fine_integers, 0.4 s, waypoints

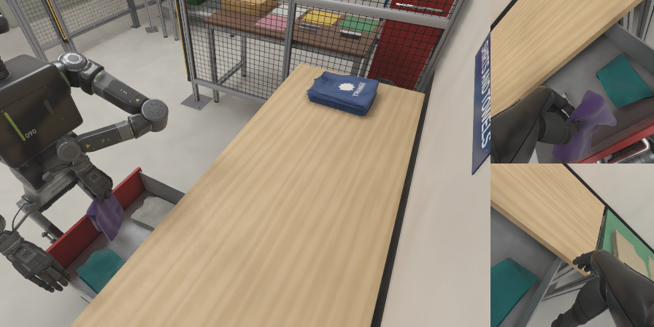R 324 -293 883, 0 0 -100, 100 1 0, 96, tips 15 -12 123, 21 106 124, 4 106 125, -13 107 122, -28 103 103. L 229 -27 886, -30 0 -95, -95 0 30, 0, tips 21 -42 123, 20 -61 127, 1 -53 125, -13 -48 122, -28 -50 109. Base. Camera 1028 -361 1761, -33 61 -72, 88 47 0
32351,-29302,88261,22075,22350,-32,9600,1528,-1220,12277,2078,10646,12386,427,10623,12531,-1254,10720,12180,-2752,10325,10283,22866,-2743,88645,20583,-20580,-3231,0,2074,-4194,12330,2004,-6103,12695,88,-5274,12544,-1287,-4767,12193,-2782,-5000,10945,0,0,0

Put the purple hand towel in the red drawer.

32429,-29310,88225,22206,22322,-103,9556,1528,-1232,12273,2103,10679,12413,452,10701,12500,-1244,10814,12093,-2768,10429,10226,21019,-2689,84810,20253,-20281,-3656,0,2206,-8091,9914,1950,-3100,11299,527,-4100,11859,-1285,-4845,12189,-2773,-4996,10946,17,74,-9
